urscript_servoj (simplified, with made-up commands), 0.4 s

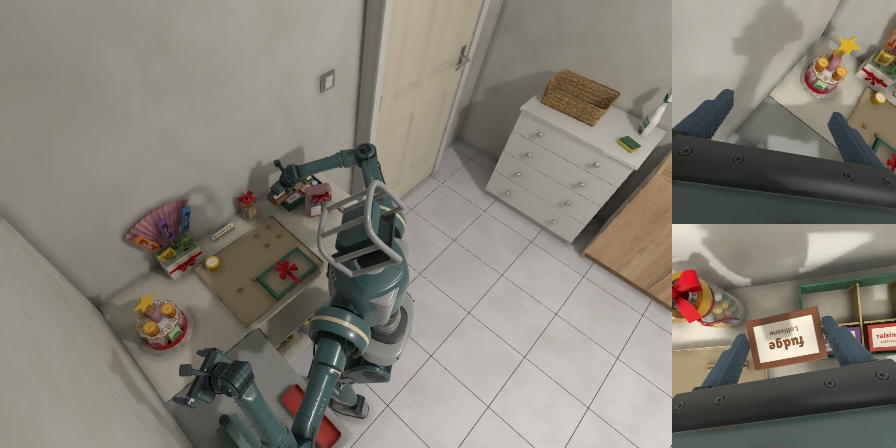R joints 100 66 -111 99 -115 60 62, 554 -400 134, 49 -17 -86, -33 -94 -1, 85. L joints -14 80 72 115 -92 101 18, 354 481 435, 74 3 -67, 5 -100 0, 110. Torso joints 382. Base. Camera -77 654 1494, 19 -57 -80, -94 -34 2
right: servoj([1.7532, 1.1469, -1.9452, 1.7244, -2.0055, 1.0457, 1.0777])
right: rq_move(59)
left: servoj([-0.2417, 1.4025, 1.2521, 2.0116, -1.6041, 1.7698, 0.3150])
left: rq_move(0)
set_torso([0.382])
set_base([0.000, 0.000, 0.0000])

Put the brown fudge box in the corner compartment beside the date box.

right: servoj([1.7084, 1.1546, -1.9679, 1.4968, -1.9350, 0.9587, 0.9608])
right: rq_move(62)
left: servoj([-0.2432, 1.3951, 1.2511, 2.0171, -1.6074, 1.7685, 0.3134])
set_torso([0.384])
set_base([0.000, 0.000, -0.0001])
